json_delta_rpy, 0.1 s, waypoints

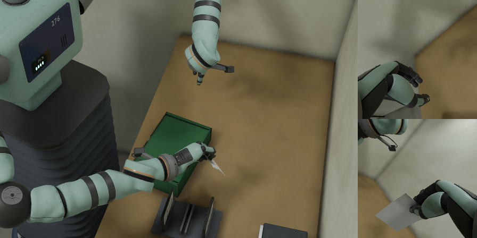R 526 11 198, 26 61 -75, 51 57 65, 0, tips 12 37 104, 18 43 105, 4 46 105. L 365 275 176, -5 0 -100, 55 -84 -3, 27, tips 12 -20 105, 18 -59 105, 4 -59 105. Base. Camera 844 -691 1211, -32 58 -75, 87 49 0

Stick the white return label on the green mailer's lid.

{"right": {"position": {"x": -45.2, "y": 23.6, "z": -6.3}, "rotation": {"roll": 2.2, "pitch": -1.1, "yaw": 9.5}, "thumb": {"thumb_x": 4.1, "thumb_y": 25.0, "thumb_z": -13.0}, "index": {"index_x": -2.5, "index_y": -17.1, "index_z": -8.8}, "middle": {"middle_x": 0.2, "middle_y": -8.0, "middle_z": -4.0}}, "left": {"position": {"x": 1.0, "y": -7.9, "z": -2.4}, "thumb": {"thumb_x": 0.6, "thumb_y": 0.0, "thumb_z": -0.6}, "index": {"index_x": 0.1, "index_y": -0.2, "index_z": 0.0}, "middle": {"middle_x": 0.0, "middle_y": -0.4, "middle_z": 0.5}}, "base": {"forward": -0.3, "left": -0.1, "turn_left": 0.0}}
